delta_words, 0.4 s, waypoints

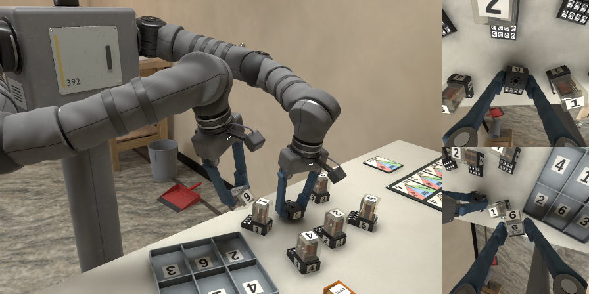R 33 352 606, 24 95 20, -58 31 -76, 34. L 174 446 697, -7 99 16, -92 0 -39, 39. Camera 476, 1 39 92, 100 -1 0

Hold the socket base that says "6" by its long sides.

R right 9 up 4 away 17 tipnear 4 ccw 6 tipright 8 close 10 L away 12 ccw 21 close 10
